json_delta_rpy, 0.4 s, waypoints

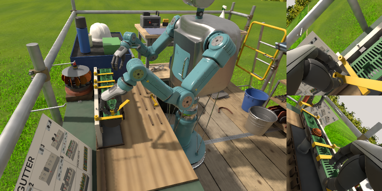R 508 -127 975, 19 17 -97, 72 65 26, 33, tips 15 23 124, 24 71 126, 6 71 125. L 592 313 984, -2 -2 -100, -100 5 2, 9, tips 15 -34 124, 24 -57 126, 6 -60 125. Base. Camera 623 889 1456, -23 -79 -57, -97 26 4

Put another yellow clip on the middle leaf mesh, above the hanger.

{"right": {"position": {"x": 0.1, "y": -0.1, "z": 0.0}, "thumb": {"thumb_x": 0.2, "thumb_y": 0.0, "thumb_z": 0.0}, "index": {"index_x": 0.0, "index_y": 0.1, "index_z": 0.0}, "middle": {"middle_x": 0.0, "middle_y": 0.1, "middle_z": 0.0}}, "left": {"position": {"x": 47.4, "y": -65.8, "z": 10.7}, "rotation": {"roll": 0.5, "pitch": -1.1, "yaw": -26.5}, "grip": 0.00, "thumb": {"thumb_x": 0.5, "thumb_y": -9.7, "thumb_z": -2.8}, "index": {"index_x": -1.1, "index_y": 4.8, "index_z": -1.5}, "middle": {"middle_x": -0.2, "middle_y": 5.9, "middle_z": -2.3}}}
